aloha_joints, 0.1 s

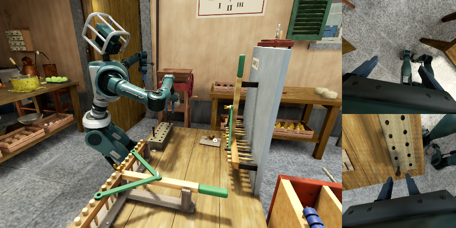R joints 72 50 -71 119 -98 100 7, 391 -194 153, 0 -1 -100, -86 52 0, 34. L joints 92 74 -65 133 110 -109 63, 298 280 278, 0 0 -100, 0 -100 0, 110. Torso joints 336. Base. Camera 93 -1266 571, 26 89 -37, 96 -28 -1
[1.614, 1.289, -1.142, 2.325, 1.918, -1.900, 1.099, 1.00, 1.255, 0.877, -1.232, 2.081, -1.705, 1.754, 0.129, 0.31, 0.336, 0.000, 0.000, 0.000]

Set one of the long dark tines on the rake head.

[1.614, 1.288, -1.142, 2.325, 1.918, -1.900, 1.099, 1.00, 1.238, 0.880, -1.241, 2.076, -1.726, 1.737, 0.121, 0.31, 0.336, 0.000, 0.000, 0.000]
